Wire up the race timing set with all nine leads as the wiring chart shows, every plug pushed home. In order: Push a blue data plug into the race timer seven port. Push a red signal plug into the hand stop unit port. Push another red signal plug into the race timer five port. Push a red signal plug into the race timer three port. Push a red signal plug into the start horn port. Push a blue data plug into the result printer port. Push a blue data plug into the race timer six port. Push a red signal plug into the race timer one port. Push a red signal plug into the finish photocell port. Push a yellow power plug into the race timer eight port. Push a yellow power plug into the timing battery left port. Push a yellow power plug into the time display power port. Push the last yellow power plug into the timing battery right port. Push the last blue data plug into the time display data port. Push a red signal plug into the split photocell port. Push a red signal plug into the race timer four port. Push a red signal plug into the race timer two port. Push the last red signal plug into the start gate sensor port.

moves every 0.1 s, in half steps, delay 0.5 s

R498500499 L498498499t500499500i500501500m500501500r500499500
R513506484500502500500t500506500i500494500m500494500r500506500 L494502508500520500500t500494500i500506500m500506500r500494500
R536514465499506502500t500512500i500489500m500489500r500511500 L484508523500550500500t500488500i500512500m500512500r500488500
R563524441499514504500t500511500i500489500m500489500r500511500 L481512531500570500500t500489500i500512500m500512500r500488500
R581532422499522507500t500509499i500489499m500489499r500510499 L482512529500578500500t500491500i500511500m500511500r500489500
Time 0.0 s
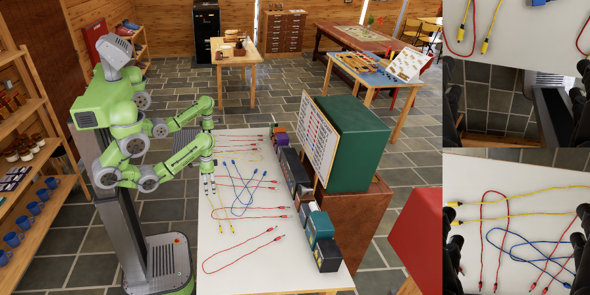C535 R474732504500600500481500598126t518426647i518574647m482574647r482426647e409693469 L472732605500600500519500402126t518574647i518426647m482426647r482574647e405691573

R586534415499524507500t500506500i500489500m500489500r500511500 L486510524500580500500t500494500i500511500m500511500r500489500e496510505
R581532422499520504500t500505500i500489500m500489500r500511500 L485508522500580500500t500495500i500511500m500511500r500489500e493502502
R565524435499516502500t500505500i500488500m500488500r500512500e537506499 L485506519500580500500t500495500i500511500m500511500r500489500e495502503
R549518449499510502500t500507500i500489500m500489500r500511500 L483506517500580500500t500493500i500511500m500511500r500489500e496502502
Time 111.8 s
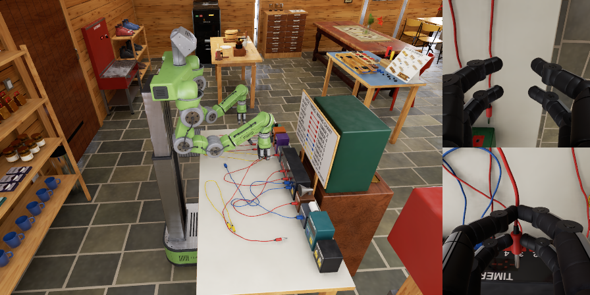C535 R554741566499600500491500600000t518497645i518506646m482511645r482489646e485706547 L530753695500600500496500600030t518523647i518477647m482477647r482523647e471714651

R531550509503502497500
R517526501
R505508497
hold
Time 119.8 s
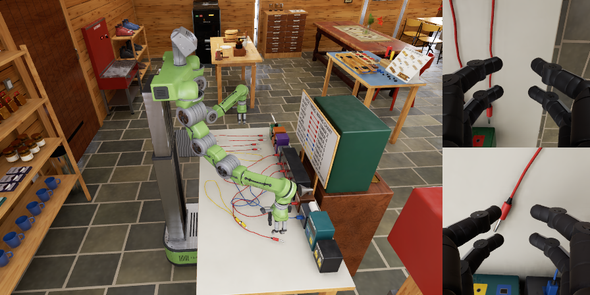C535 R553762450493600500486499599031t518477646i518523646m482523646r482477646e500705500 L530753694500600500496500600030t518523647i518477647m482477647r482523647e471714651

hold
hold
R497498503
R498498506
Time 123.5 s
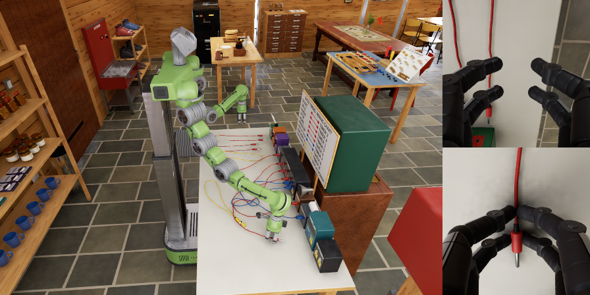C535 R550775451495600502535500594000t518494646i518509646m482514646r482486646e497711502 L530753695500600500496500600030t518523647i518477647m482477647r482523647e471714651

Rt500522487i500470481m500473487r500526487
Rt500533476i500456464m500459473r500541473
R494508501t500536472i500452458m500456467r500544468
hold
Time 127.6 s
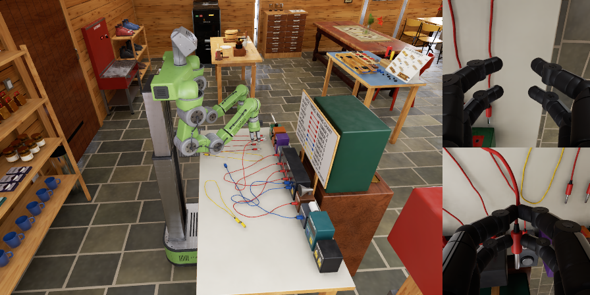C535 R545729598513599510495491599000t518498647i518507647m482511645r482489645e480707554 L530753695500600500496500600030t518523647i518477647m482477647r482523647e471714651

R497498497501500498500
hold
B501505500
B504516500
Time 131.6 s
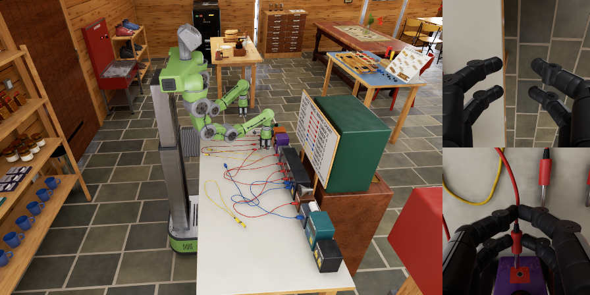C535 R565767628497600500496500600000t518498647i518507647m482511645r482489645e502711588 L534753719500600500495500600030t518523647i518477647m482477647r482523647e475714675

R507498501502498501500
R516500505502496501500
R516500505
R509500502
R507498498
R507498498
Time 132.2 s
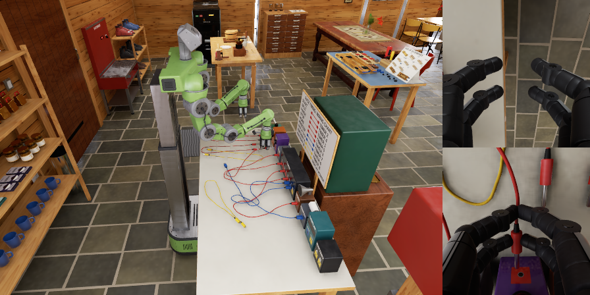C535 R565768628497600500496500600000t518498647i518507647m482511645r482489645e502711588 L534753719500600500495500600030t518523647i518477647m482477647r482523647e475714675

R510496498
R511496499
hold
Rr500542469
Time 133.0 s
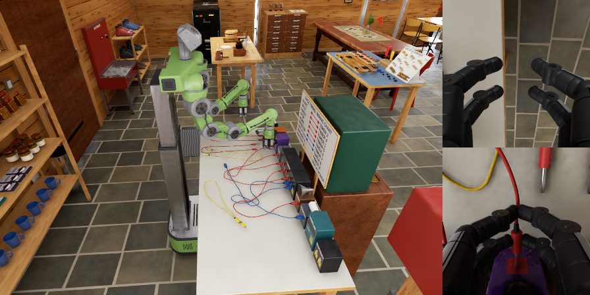C535 R571768629496600500494500600000t518498647i518507647m482511645r482489645e506709589 L534753719500600500495500600030t518523647i518477647m482477647r482523647e475714675

R524498499
R524498499
R522498498
R525496497
R528496497
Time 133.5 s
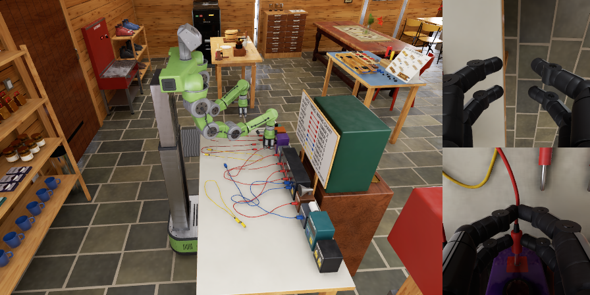C535 R572767629496600500494499600000t518498647i518507647m482511645r482489645e508708590 L534753719500600500495500600030t518523647i518477647m482477647r482523647e475714675

R527496499
R524496499
R520496498
hold
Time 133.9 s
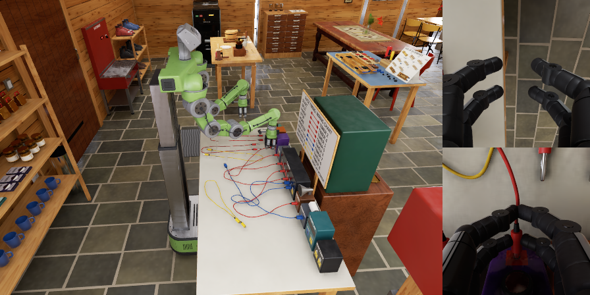C535 R574767629495600500494499600000t518498647i518507647m482511645r482489644e510706591 L534753719500600500495500600030t518523647i518477647m482477647r482523647e475714675

hold
hold
R505496497
R495496496
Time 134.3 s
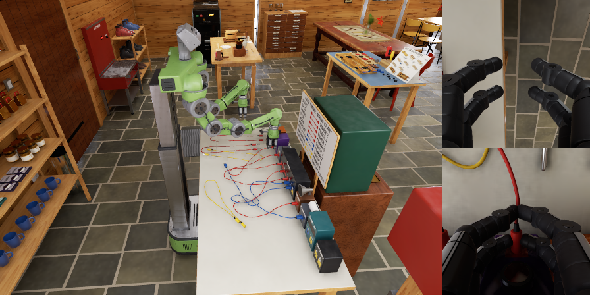C535 R577767629495600500494499600000t518498647i518507647m482511645r482489644e513704592 L534753719500600500495500600030t518523647i518477647m482477647r482523647e475714675

R494498498
hold
hold
hold
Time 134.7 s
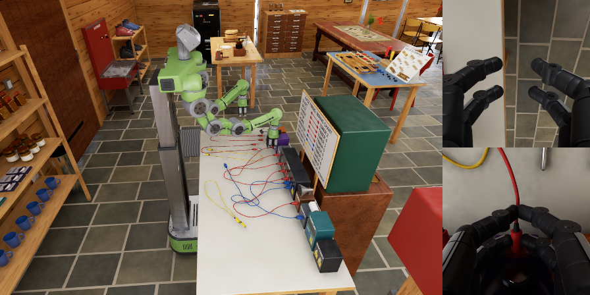C535 R577767629495600500494499600000t518498647i518507647m482511645r482489645e513705591 L534753719500600500495500600030t518523647i518477647m482477647r482523647e475714675

Rt500534474i500452459m500458468
Rt500523483i500464473m500468479r500532480
Rt500499495i500491492m500491495r500509495
R497498497t500482500i500513499m500509501r500490502
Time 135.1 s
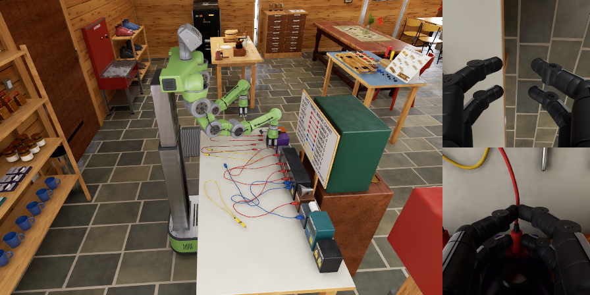C535 R577767629496600500494499600000t518498647i518507647m482511645r482489645e511706591 L535753719499600500495500600030t518523647i518477647m482477647r482523647e475714675

Rt500480501i500518500m500512502r500487502
Rt500483502m500513502r500486502
Rt500493500i500510501m500507501r500493501
Rt500499500m500502500r500498500
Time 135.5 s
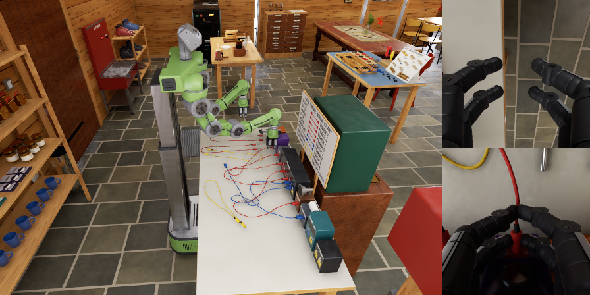C535 R577767629497600500494500600000t519496646i518506646m482512645r482489645e511706591 L534753719500600500495500600030t518523647i518477647m482477647r482523647e475714675

Rm500499500r500501500
hold
hold
R498496499
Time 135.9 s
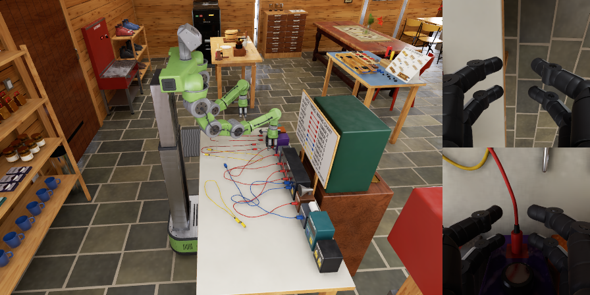C535 R577767629497600500494499600029t518477647i518522646m482523647r482477646e511706591 L534753719500600500495500600030t518523647i518477647m482477647r482523647e475714675

R498494499
R498492499
R497486497
R486470499
R470456502500496500500
R443456510500478500500
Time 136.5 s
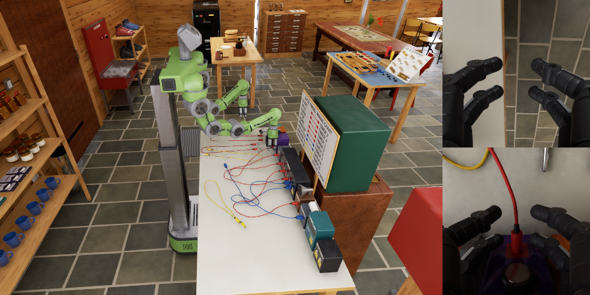C535 R577767629497600500494499600031t518477647i518523646m482523647r482477646e511706591 L534753719500600500495500600030t518523647i518477647m482477647r482523647e475714675

R421466516500458500500
R417482518499444502500
R426492515499438502500
R437498514499434502500
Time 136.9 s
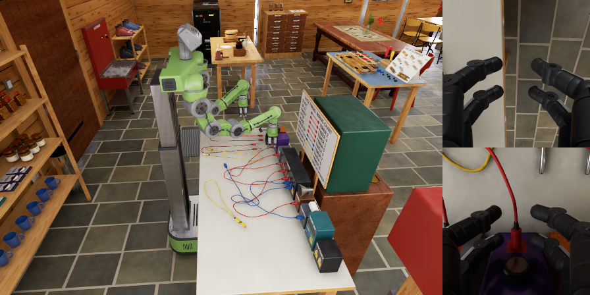C535 R575763629497600500494499600031t518477647i518523646m482523647r482477646e510705591 L534753719500600500495500600030t518523647i518477647m482477647r482523647e475714675

R443500513499434502500
R446500513499434502500
R447500511499434502500
R451500510499434502500
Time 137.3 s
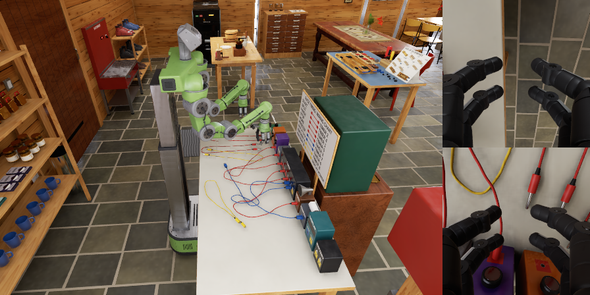C535 R558757633497600499459500591031t518477647i518523646m482523647r482477646e498707589 L534753719500600500495500600030t518523647i518477647m482477647r482523647e475714675

R451500510500436500500
R454500509500436500500
R454500509500436500500
R454498509497434500500
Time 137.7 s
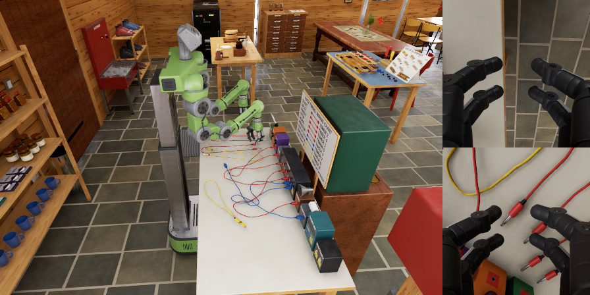C535 R549757636498600497425500566031t518477647i518523646m482523647r482477646e493708589 L534753719500600500495500600030t518523647i518477647m482477647r482523647e475714675

R454498509497434500500
R454500509500434500500i500499500
R453500511500436500500
R453498511500436500500
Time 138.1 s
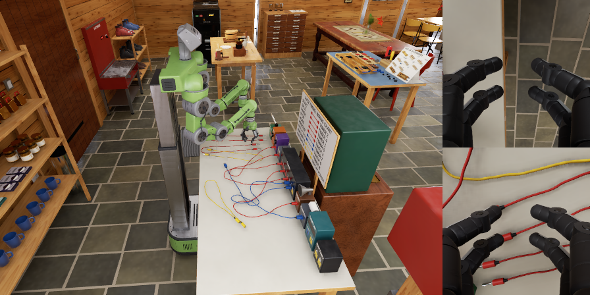C535 R539757638499600496403500525031t518477647i518523646m482523647r482477646e486708587 L534753719500600500495500600030t518523647i518477647m482477647r482523647e475714675

R451498510499436502500
R448500510499434502500
R447500511500434500500
R444500512500436500500
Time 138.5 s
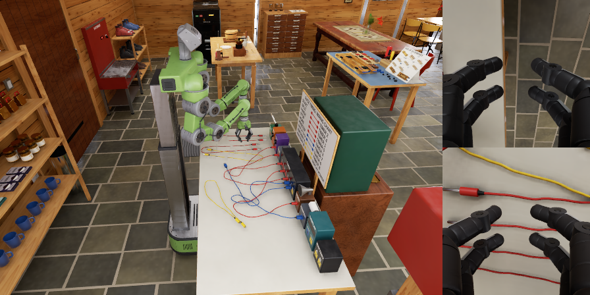C535 R530757641502600495403501478031t518477647i518523646m482523647r482477646e481707585 L534753719500600500495500600030t518523647i518477647m482477647r482523647e475714675

R440500514500436500500
R432500514500436500500
R428500516500440500500
R432500514500458500500
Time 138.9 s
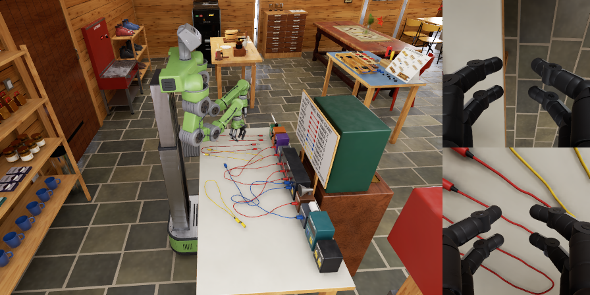C535 R520757643504600496424500435030t518477647i518523646m482523647r482477646e475706583 L534753719500600500495500600030t518523647i518477647m482477647r482523647e475714675

R444500512500476500500e487492494
R467498506
hold
R498500496502500501500
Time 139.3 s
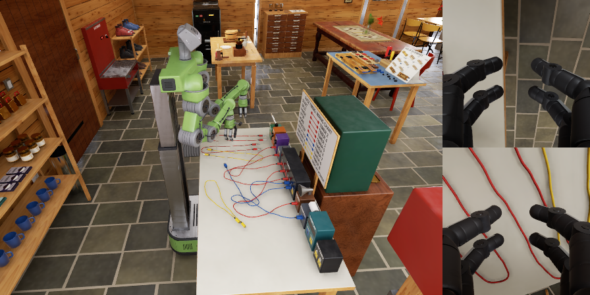C535 R507757647506600498461500408030t518477647i518523646m482523647r482477646e470706580 L534753719500600500495500600030t518523647i518477647m482477647r482523647e475714675

hold
hold
R498498499 B499500500
B492495500
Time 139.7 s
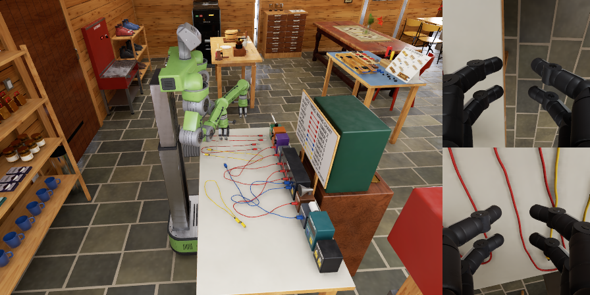C535 R498757649507600498476500403030t518477647i518523646m482523647r482477646e467705579 L534753719500600500496500600030t518523647i518477647m482477647r482523647e475714675

B478488500
R494498495500500500500 B465480500
B459477499
B462478499
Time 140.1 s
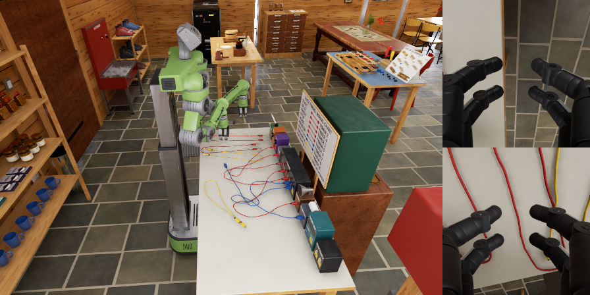C535 R498757649506600499476500403030t518477647i518523646m482523647r482477646e467705578 L534753719500600500495500600030t518523647i518477647m482477647r482523647e475714675

B472484499
B487492500
hold
hold
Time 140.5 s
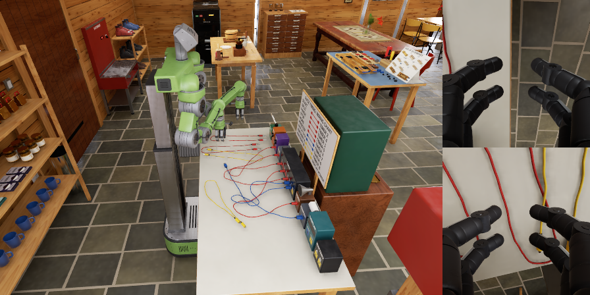C535 R486757642506600499476500403030t518477647i518523646m482523647r482477646e455705570 L523754711499600500496500600030t518523647i518477647m482477647r482523647e463714667

R508502506
hold
hold
hold
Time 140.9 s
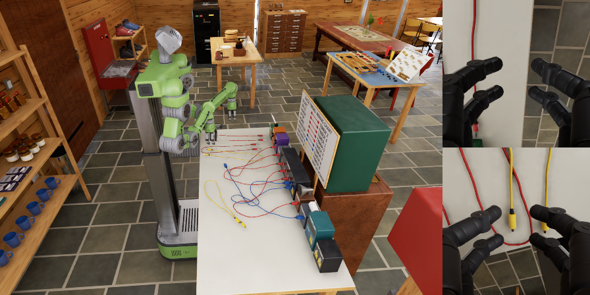C535 R476757635507600499476501403030t518477647i518523646m482523647r482477646e447705566 L513752705501600501496499600030t518523647i518477647m482477647r482523647e456714663

hold
hold
hold
hold
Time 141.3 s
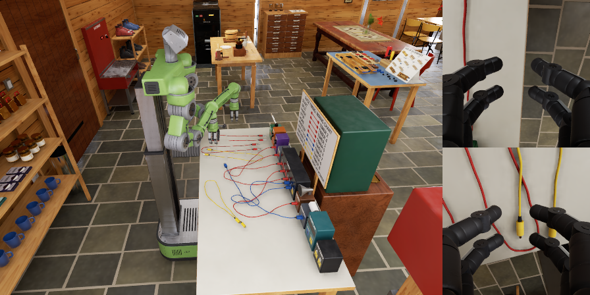C535 R480757638505600498476500403030t518477647i518523646m482523647r482477646e448705567 L516754707499600500496500600030t518523647i518477647m482477647r482523647e457714663

R497520500
R494538501
R494544501
R497538500
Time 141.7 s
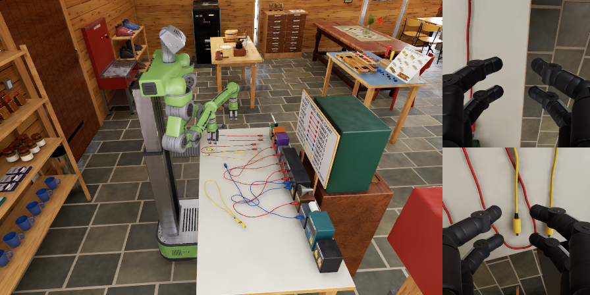C535 R479757637506600499476500403030t518477647i518523646m482523647r482477646e448705566 L516753707500600500496500600030t518523647i518477647m482477647r482523647e456714663

R499522502502500501500
hold
hold
hold
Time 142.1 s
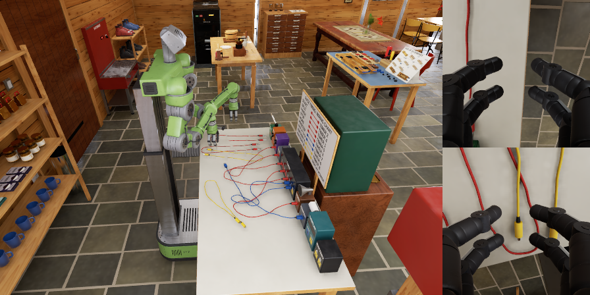C535 R479764638506600498476500403030t518477647i518523646m482523647r482477646e448708567 L515753706500600500496500600030t518523647i518477647m482477647r482523647e456714663

hold
hold
R498500496
hold
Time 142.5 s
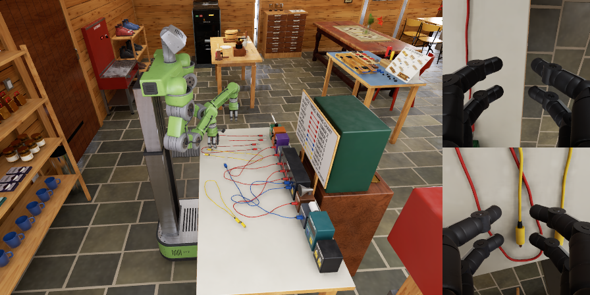C535 R479767638505600499476500403030t518477647i518523646m482523647r482477646e448709567 L516753707500600500496500600030t518523647i518477647m482477647r482523647e457714663

hold
hold
R486504499t500502500i500499500m500499500r500501500
R475508503t500509497i500487496m500486495r500513496
R470512502499498502500t500502500i500499500m500497500r500502500
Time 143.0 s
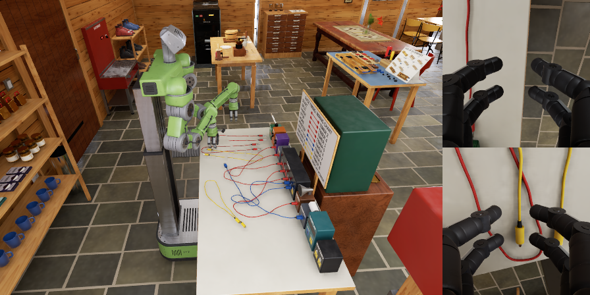C535 R479766638505600499476500403030t518477647i518523646m482523647r482477646e448709566 L516753707500600500496500600030t518523647i518477647m482477647r482523647e457714663

R475516503500498503500t500506499i500492498m500491498r500509498
R482524501502498504500t500517493i500478490m500478490r500523490
R490526500502500504500t500504499i500495499m500495499r500506499
R496524499t500494502i500508503m500508503r500492503
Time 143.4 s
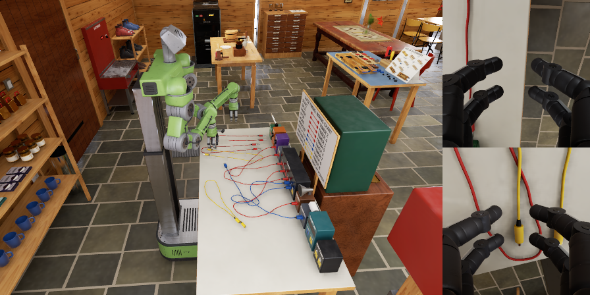C535 R477767638505600499476500403028t518478647i518522646m482522647r482477646e448709566 L516753707500600500496500600030t518523647i518477647m482477647r482523647e457714663

R500520497i500514506m500513505
R505512494m500510503
R512504492t500498501
R516500490
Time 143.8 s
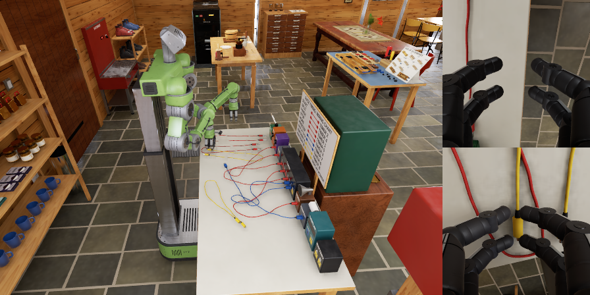C535 R473771639503600499477500403000t518491642i518506641m482506641r482494642e447711566 L516753707500600500496500600030t518523647i518477647m482477647r482523647e457714663

R516498490
R509498492500498500500
hold
hold
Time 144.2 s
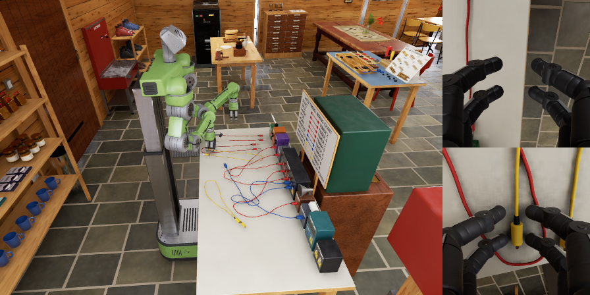C535 R473775638502600499477500403021t518481646i518518646m482518646r482482646e447712566 L516753707500600500496500600030t518523647i518477647m482477647r482523647e457714663

hold
R494504501501502496500t500505500i500495500m500495500r500504500
R492508501501502493500
R493508499499500494500t500505500i500495500r500504500
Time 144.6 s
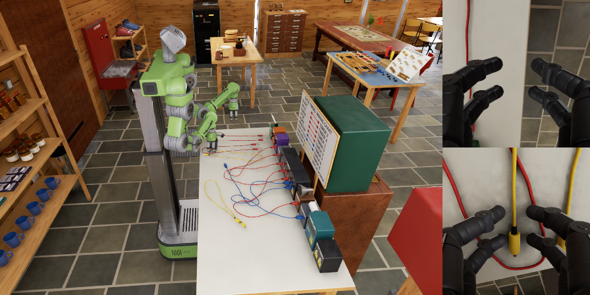C535 R476775637502600499477500403022t518481647i518519647m482519646r482481646e448712565 L516753707500600500496500600030t518523647i518477647m482477647r482523647e457714663

R494510498t500505500i500495500m500496500r500504500
Rt500505500i500495500m500496500r500504500
Rt500505500i500495500r500504501
Rt500505500i500495500m500496501r500504501
Rt500505500i500495500r500504501
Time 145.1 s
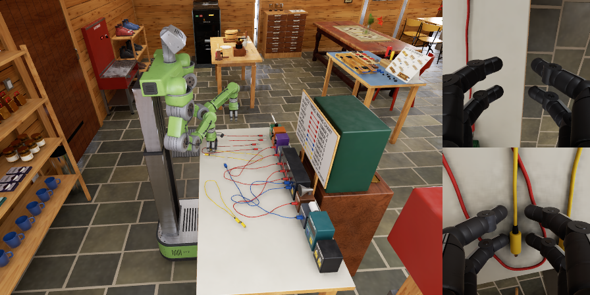C535 R476775637504600500477501403015t518485647i518516647m482517646r482483646e447712565 L516753706500600500496500600030t518523647i518477647m482477647r482523647e457714663

Rt500502500i500497500m500500501r500501500
Rt500509496i500486494m500486495r500514494
Rt500522487i500469480m500468482r500533481
R497510495t500532477i500456464m500454467r500545466
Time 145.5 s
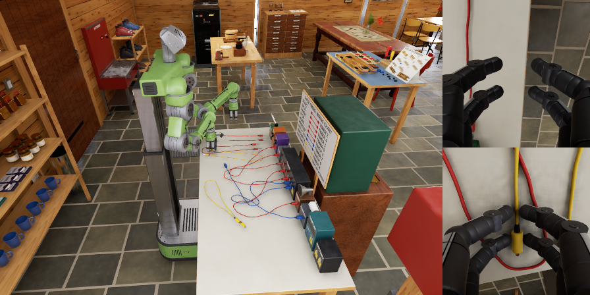C535 R475775638505600499477501403004t518490647i518510647m482515646r482487646e447712565 L516753706500600500496500600030t518523647i518477647m482477647r482523647e457714663

Rt500532476i500456462m500454466r500546464
hold
hold
hold
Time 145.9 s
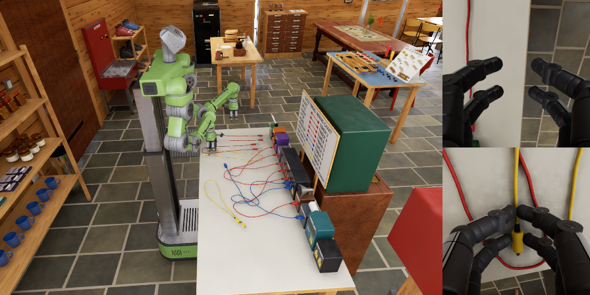C535 R475775638505600500477501403000t518494647i518507647m482514646r482488647e447712565 L515753706500600500496500600030t518523647i518477647m482477647r482523647e457714663

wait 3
R497500495
R497492495
R497472497
R498454499499500502500
R500446497501500506500
R498444499501500508500
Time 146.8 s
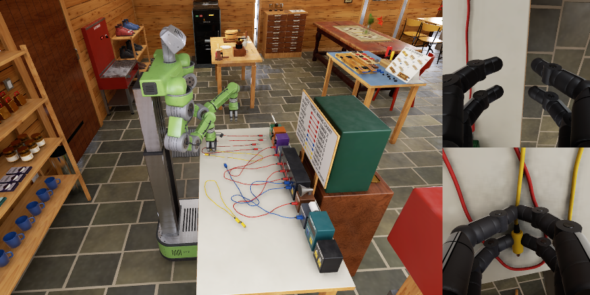C535 R475775638505600500477501403000t518497645i518506646m482512645r482490645e447713565 L515753706500600500496500600030t518523647i518477647m482477647r482523647e457714663

R498448499499500507500
R498458499
R498476499
R498490499
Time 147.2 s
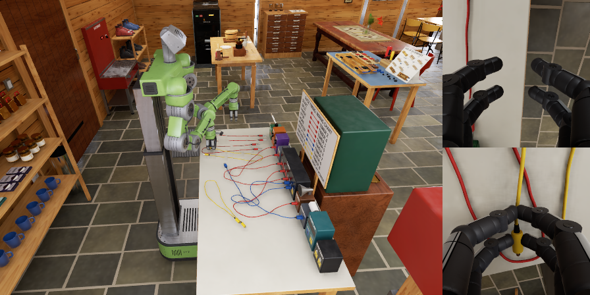C535 R475770637505600499477500403000t518497645i518506646m482512645r482490646e447711565 L516753707500600500496500600030t518523647i518477647m482477647r482523647e457714663

hold
hold
R499494494
R510468485500504500500
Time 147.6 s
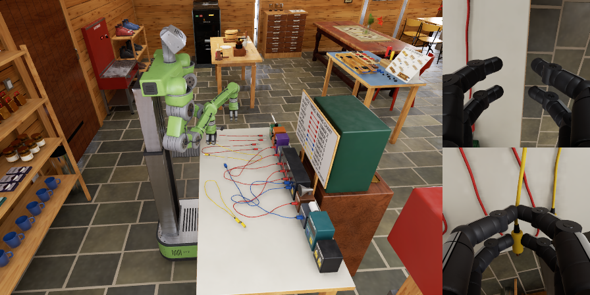C535 R475760637500600499477499403000t518497645i518506646m482512645r482490646e448707566 L516753707500600500496500600030t518523647i518477647m482477647r482523647e457714663

R524438470501508498500e502482488
R536408455505520497500e501486480
R545392441512534494500e497490469
R556396427524546489500
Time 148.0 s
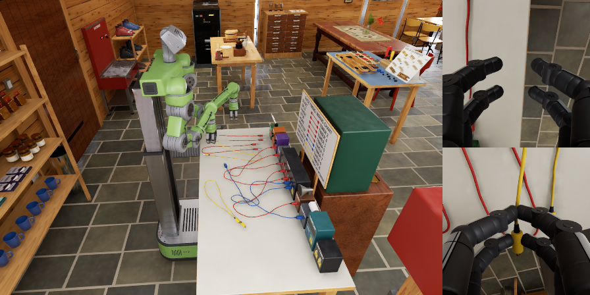C535 R475759638500600499477499403000t518497645i518506646m482512645r482490646e448706567 L516753707500600500496500600030t518523647i518477647m482477647r482523647e457714663

R568414416531554484500
R581448406523562485500
R589478402511566493500
R589496402502568501500
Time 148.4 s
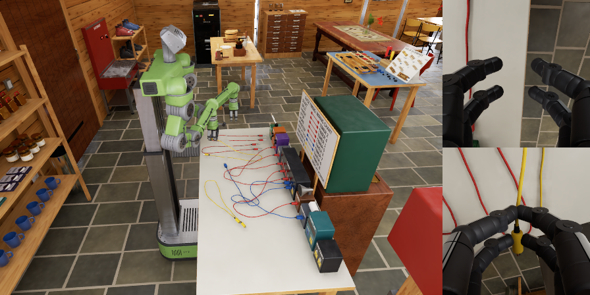C535 R481744631502600502467502406000t518497645i518506646m482512645r482490646e448703561 L516753707500600500496500600030t518523647i518477647m482477647r482523647e456714663

R582504404499570504500
R575506404501570506500
R571508403502570504500
R566506405502570504500
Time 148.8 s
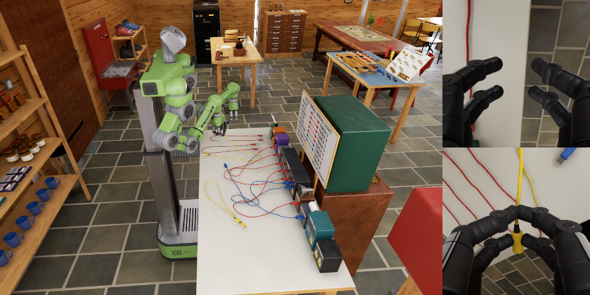C535 R494730616513598517439521424000t518497645i518506646m482512645r482490646e444705553 L515753706500600500496500600030t518523647i518477647m482477647r482523647e457714663

R565506406502570504500
R562504406502570504500 L498498499
R562504406503570503500
R559504404503570503500
